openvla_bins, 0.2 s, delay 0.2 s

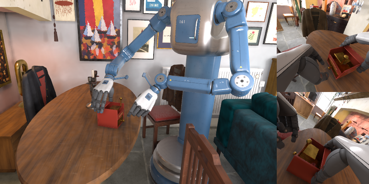R -212 103 1216, -7 99 14, -24 11 -96, 129, tips 23 -9 177, 29 145 178, 5 138 179, -18 136 173, -39 138 151. L -47 129 1186, -55 65 53, 34 -41 85, 20, tips 21 -37 176, 22 -95 178, 9 -62 105, -14 -57 93, -31 -55 85. Camera 583, 3 -95 -31

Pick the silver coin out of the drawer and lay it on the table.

128 128 128 128 128 128 218 128 128 128 128 127 128 128 128 128 128 128 128 128 128 128 127 129 128 128 128 128 36 128 127 128 128 128 128 128 128 128 128 128 128 128 128 128
